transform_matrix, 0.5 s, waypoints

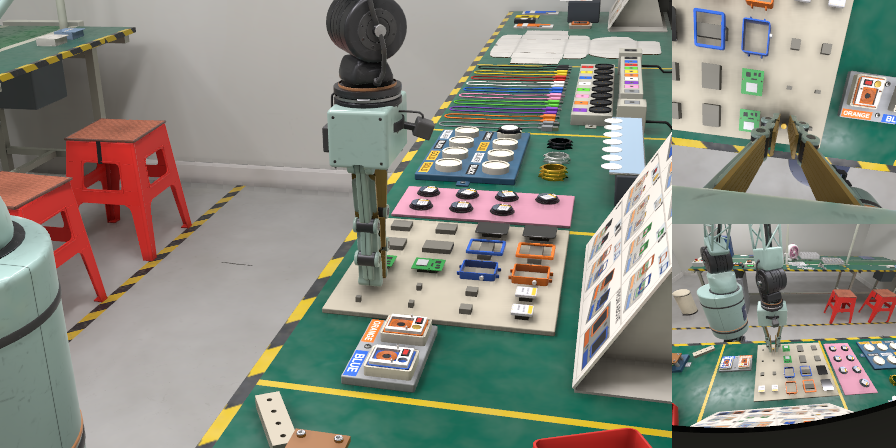R 346 -451 838, 0 0 -100, -100 0 0, 18. Camera -788 -753 1371, 89 28 -37, 28 -96 -4
matrix: 0.001 -1.000 0.003 0.346 -1.000 -0.001 -0.002 -0.451 0.002 -0.003 -1.000 0.838; gripper: 0.018

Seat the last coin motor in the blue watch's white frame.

matrix: 0.001 -1.000 0.003 0.346 -1.000 -0.001 -0.003 -0.451 0.003 -0.003 -1.000 0.838; gripper: 0.008
